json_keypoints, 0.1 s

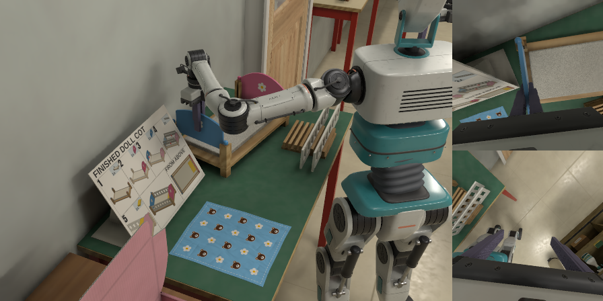R 344 -275 366, 0 0 -100, 0 -100 0, 128. L 302 611 167, 0 0 -100, 69 -73 0, 7. Base. Camera -1154 786 1103, 80 -15 -58, -18 -98 0
{"right": {"points": [343.7, -275.3, 485.6, 343.7, -201.3, 365.6, 343.7, -349.3, 365.6]}, "left": {"points": [302.2, 611.5, 287.3, 311.5, 601.3, 167.3, 292.6, 621.3, 167.3]}, "base": [0.0, 0.0, 0.000]}

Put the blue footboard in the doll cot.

{"right": {"points": [343.7, -275.2, 485.9, 343.7, -201.2, 365.9, 343.8, -349.2, 365.9]}, "left": {"points": [301.8, 611.6, 255.4, 308.9, 604.2, 135.4, 295.2, 618.7, 135.4]}}
